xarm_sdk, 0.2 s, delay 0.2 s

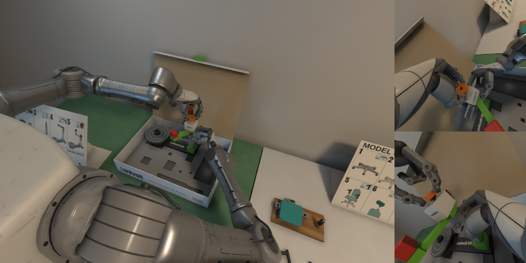R 636 -94 971, 3 97 -24, 100 -3 1, 18, tips 16 34 134, 26 68 135, 8 68 135, -11 47 60. L 634 -90 1076, 1 2 -100, -76 65 0, 24, tips 16 -32 134, 26 -73 135, 7 -72 135, -11 -44 64. Base. Camera 19 -368 1678, 65 26 -72, 39 -92 2
right.set_servo_cartesian([635.9, -94.3, 971.1, 177.9, -76.3, 90.2])
right.set_gripper_position(148)
right.move_thumb(15.8, 33.6, 133.6)
right.move_index(26.3, 67.8, 134.9)
right.move_middle(7.5, 67.9, 134.9)
right.move_ring(-10.9, 46.9, 60.3)
left.set_servo_cartesian([634.1, -90.3, 1076.3, 179.8, 1.1, -130.8])
left.set_gripper_position(200)
left.move_thumb(15.5, -31.8, 133.5)
left.move_index(26.1, -72.5, 135.3)
left.move_middle(6.7, -72.1, 134.8)
left.move_ring(-10.6, -43.5, 64.2)
base.move(0.0, 0.0, 0.0)

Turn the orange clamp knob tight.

right.set_servo_cartesian([636.6, -94.7, 971.4, 177.5, -76.3, 90.5])
right.set_gripper_position(29)
right.move_thumb(17.8, 65.5, 120.7)
right.move_index(24.0, 54.9, 129.9)
right.move_middle(5.7, 53.0, 128.6)
right.move_ring(-10.9, 46.9, 60.4)
left.set_servo_cartesian([634.6, -89.0, 1076.5, 179.7, 0.2, -177.2])
left.set_gripper_position(79)
left.move_thumb(16.0, -45.7, 129.8)
left.move_index(24.8, -62.8, 132.5)
left.move_middle(6.7, -64.1, 131.9)
left.move_ring(-10.6, -44.5, 61.2)
base.move(-0.1, 0.1, 0.0)
